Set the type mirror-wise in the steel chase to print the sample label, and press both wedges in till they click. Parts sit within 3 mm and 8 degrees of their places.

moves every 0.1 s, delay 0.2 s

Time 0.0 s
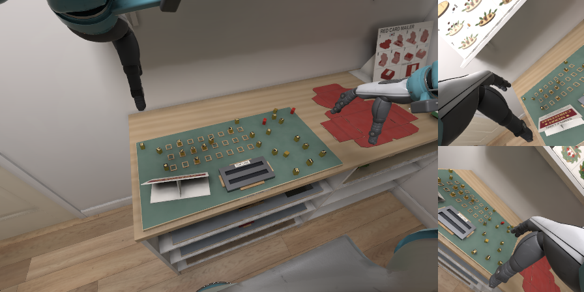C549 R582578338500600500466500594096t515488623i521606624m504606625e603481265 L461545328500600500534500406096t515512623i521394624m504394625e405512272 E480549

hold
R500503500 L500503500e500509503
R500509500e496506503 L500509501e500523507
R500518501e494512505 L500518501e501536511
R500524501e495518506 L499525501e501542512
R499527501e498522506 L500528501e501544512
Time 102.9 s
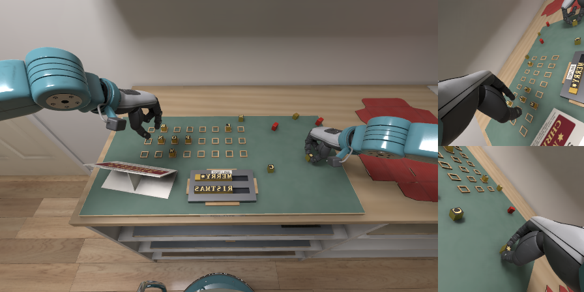C551 R568614334500600500477500597004t515534625i516562625m506544571e625539265 L455587334500600500454500411011t515472624i516435626m506457574e379537278 E500552

R457484490496505499500e483492529
R444494486495506499500m500500497e471498542
R438499484494506499500e462500548
R437500483494507499500m500500497e453500549
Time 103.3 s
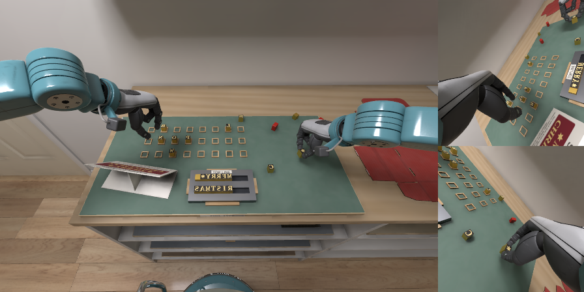C551 R552607330501600495483505598004t515534625i516562625m506544568e618535276 L455587334500600500454500411011t515472624i516435626m506457574e379537278 E500552

R437501482494507499500e448502546
R438500483494507500500e444503540
R443502485494506500500e446505532
R451503487495505500500e451506524
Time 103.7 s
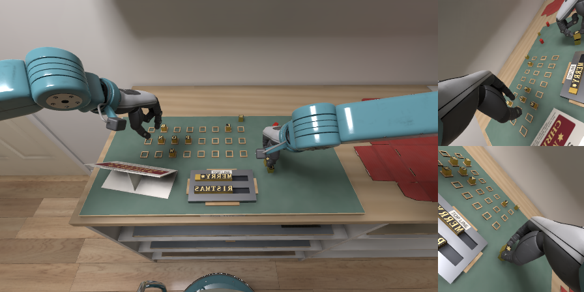C551 R526607322501599486493514599004t515534625i516562625m506544565e597536295 L455587334500600500454500411011t515472624i516435626m506457574e379537278 E500552

R468507491497503500500e467507514
R484509496499502501500
R495506499
hold
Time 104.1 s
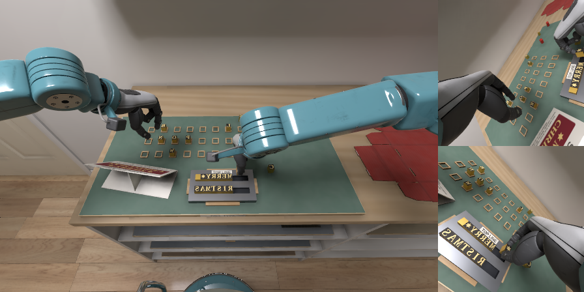C551 R511609318501598481499519598004t515534625i516562625m506544565e583539302 L455587334500600500454500411011t515472624i516435626m506457574e379537278 E500552

hold
R499507499499500499500
R498513498499501498500
R498513498
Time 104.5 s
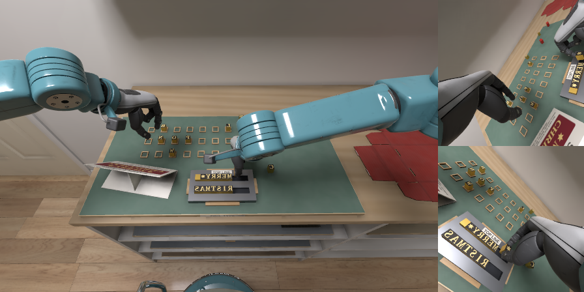C551 R510611318500598481499519598004t515534625i516562625m506544565e582540302 L455587334500600500454500411011t515472624i516435626m506457574e379537278 E500552

R499509500
R499504502
R499502502501500500500
R499501500505500501500
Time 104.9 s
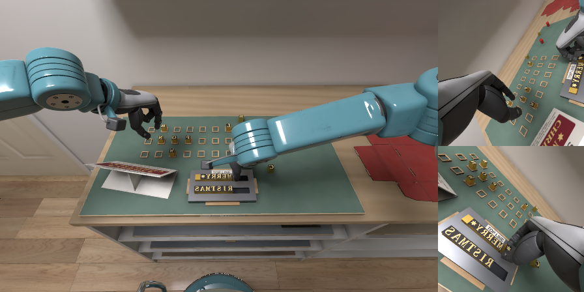C551 R510615318502598480500520598004t515534625i516562625m506544565e580542303 L455587334500600500454500411011t515472624i516435626m506457574e379537278 E500552

R500502497509500500500
R501504496512500500500
R500505495513500500500
R499504496509500500500
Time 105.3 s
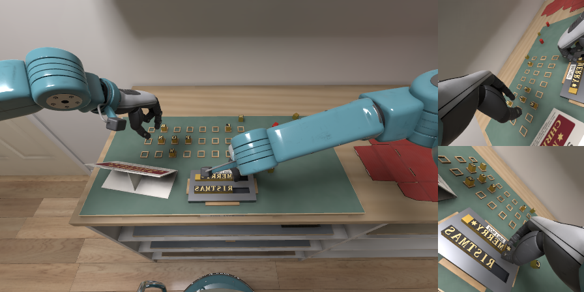C551 R510616317501600491500509600004t515534625i516562625m506544565e579544303 L455587334500600500454500411011t515471624i516435626m506457574e379537278 E500552

R498503498504500500500
R498501500
Re498497501
hold
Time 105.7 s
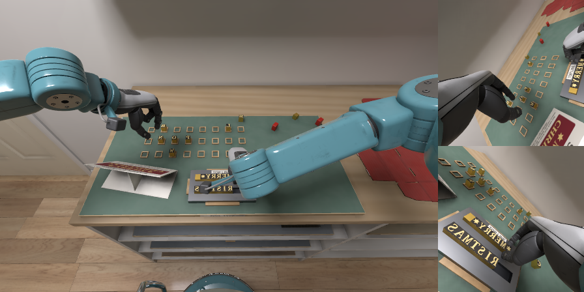C551 R509617317501600500500500600004t514534625i516562625m506544565e578546303 L455587334500600500454500411011t515472624i516435626m506457574e379537278 E500552

hold
hold
R500501500500500501500t501505499i500495499
Rt500502500i500498500
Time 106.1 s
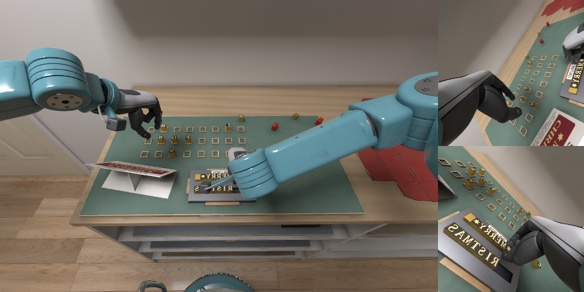C551 R509617317501600500500500600004t514534625i516562625m506544565e577545303 L455587334500600500454500411011t515471624i516435626m506457574e379537278 E500552

Rt500499500i500501500
R500501500500500499500i500501500
R500499500t500498500i500502500
R500496500t500497500i500502500
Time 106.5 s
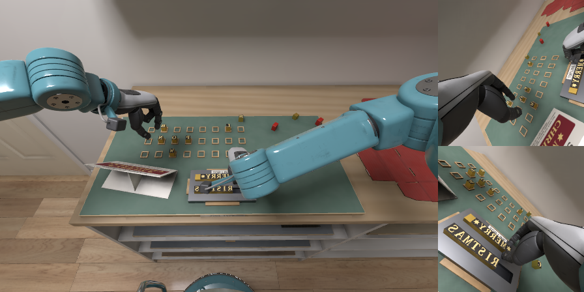C551 R509617317501600500500500600005t514533625i516563626m506544565e577545303 L455587334500600500454500411011t515471624i516435626m506457574e379537278 E500552

R500488500t500492500i500506500m500500502
R500481502499499500500t501491500i500507500m500498503
R501479510499493498500i500505500m500498504
R503481521499485497500m500500506
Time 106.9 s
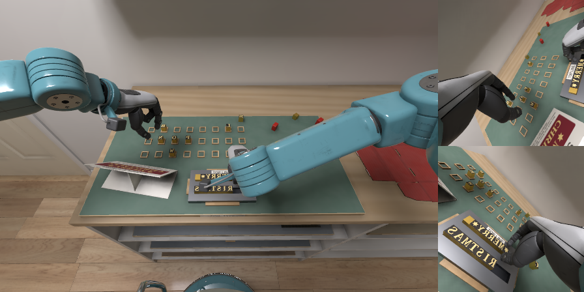C551 R509612317501600500500500600014t514526625i516568626m506543567e578543303 L455587334500600500454500411011t515471624i516435626m506457574e379537278 E500552

R505489536498476494500m500501506e518477495
R506496547496469492500m500500503e512478496
R506500553493465489500m500501502e502480499
R506500555493464488500e488482503
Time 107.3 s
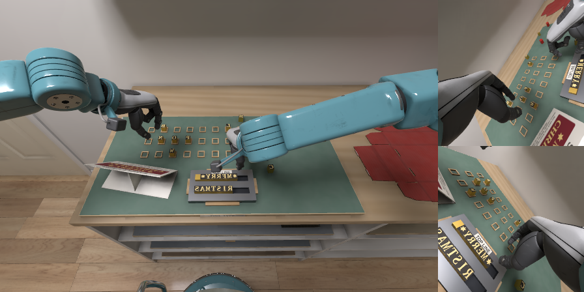C551 R511607331510599498468505595019t515523625i516571626m506543573e584534302 L455587334500600500454500411011t515471624i516435626m506457574e378537278 E500552

R506498554498463490500e485488504
R507498551504463494500
R508500545508466499500m500500501
R508501539509469503500 L500500500
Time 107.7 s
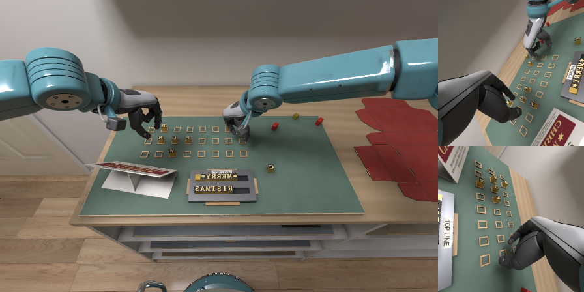C551 R515607353525597503427516566019t515523625i516571626m506543574e580530303 L455587334500600500454500411011t515472624i516435626m506457574e379537278 E500552

R508501536510471505500
R507502536509472505500
R507504534508473505500e491542499
R505509524506480504500e487537499
